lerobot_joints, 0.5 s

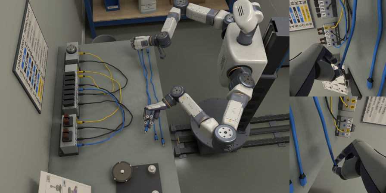R joints 84 34 -86 110 18 -90 22, 642 -159 78, 51 -67 -54, 83 55 9, 0, tips 13 37 124, 16 57 126, 7 44 67, -10 42 59, -22 41 53. L joints 109 71 -114 130 23 -87 33, 527 405 78, 25 80 -54, -97 24 -9, 0, tips 14 -37 125, 16 -57 127, 6 -44 67, -10 -41 59, -21 -41 53. Torso joints 520. Base. Camera 481 1088 1322, 5 -57 -82, -100 -6 -2
{"right_j1.pos": 84.2, "right_j2.pos": 33.9, "right_j3.pos": -85.6, "right_j4.pos": 109.9, "right_j5.pos": 18.1, "right_j6.pos": -89.6, "right_j7.pos": 22.2, "right_grip.pos": 0, "right_thumb_x.pos": 12.9, "right_thumb_y.pos": 36.9, "right_thumb_z.pos": 124.3, "right_index_x.pos": 16.0, "right_index_y.pos": 56.9, "right_index_z.pos": 125.6, "right_middle_x.pos": 6.6, "right_middle_y.pos": 44.3, "right_middle_z.pos": 66.8, "right_ring_x.pos": -10.4, "right_ring_y.pos": 42.0, "right_ring_z.pos": 59.0, "right_little_x.pos": -21.7, "right_little_y.pos": 41.2, "right_little_z.pos": 53.3, "left_j1.pos": 109.0, "left_j2.pos": 71.0, "left_j3.pos": -114.1, "left_j4.pos": 130.4, "left_j5.pos": 22.9, "left_j6.pos": -87.3, "left_j7.pos": 33.4, "left_grip.pos": 0, "left_thumb_x.pos": 13.9, "left_thumb_y.pos": -37.3, "left_thumb_z.pos": 125.4, "left_index_x.pos": 15.7, "left_index_y.pos": -56.8, "left_index_z.pos": 126.7, "left_middle_x.pos": 6.2, "left_middle_y.pos": -43.7, "left_middle_z.pos": 67.1, "left_ring_x.pos": -9.6, "left_ring_y.pos": -41.4, "left_ring_z.pos": 59.4, "left_little_x.pos": -21.2, "left_little_y.pos": -40.7, "left_little_z.pos": 53.4, "t1.pos": 520.4, "forward.pos": 0.0, "left.pos": 0.0, "turn_left.pos": 0.0}

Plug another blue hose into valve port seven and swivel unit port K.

{"right_j1.pos": 84.1, "right_j2.pos": 33.6, "right_j3.pos": -85.7, "right_j4.pos": 109.1, "right_j5.pos": 18.1, "right_j6.pos": -89.1, "right_j7.pos": 22.0, "right_grip.pos": 0, "right_thumb_x.pos": 13.5, "right_thumb_y.pos": 43.0, "right_thumb_z.pos": 122.5, "right_index_x.pos": 16.9, "right_index_y.pos": 50.4, "right_index_z.pos": 123.5, "right_middle_x.pos": 6.6, "right_middle_y.pos": 44.3, "right_middle_z.pos": 67.0, "right_ring_x.pos": -10.1, "right_ring_y.pos": 42.1, "right_ring_z.pos": 58.5, "right_little_x.pos": -21.2, "right_little_y.pos": 41.1, "right_little_z.pos": 52.9, "left_j1.pos": 108.7, "left_j2.pos": 70.6, "left_j3.pos": -114.2, "left_j4.pos": 129.4, "left_j5.pos": 23.0, "left_j6.pos": -86.5, "left_j7.pos": 33.3, "left_grip.pos": 0, "left_thumb_x.pos": 15.2, "left_thumb_y.pos": -47.1, "left_thumb_z.pos": 122.1, "left_index_x.pos": 17.2, "left_index_y.pos": -46.1, "left_index_z.pos": 123.2, "left_middle_x.pos": 6.2, "left_middle_y.pos": -43.7, "left_middle_z.pos": 66.3, "left_ring_x.pos": -9.7, "left_ring_y.pos": -41.9, "left_ring_z.pos": 59.1, "left_little_x.pos": -20.9, "left_little_y.pos": -40.7, "left_little_z.pos": 53.4, "t1.pos": 520.4, "forward.pos": 8.8, "left.pos": 0.6, "turn_left.pos": 0.0}
